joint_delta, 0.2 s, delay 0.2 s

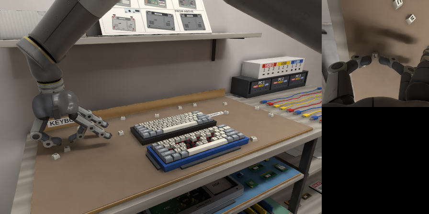R joints -15 54 -6 65 -20 64 111, 784 120 42, 15 -9 -98, -42 -91 2, 17, tips 0 -22 158, 30 125 157, 0 18 160, -30 122 159. Torso joints 686. Base. Camera 203 349 352, 61 -71 -35, -76 -65 -2

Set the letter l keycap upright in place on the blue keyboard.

R501506500500503492503499t500500500i500500500m500500499r500503497 B500500500
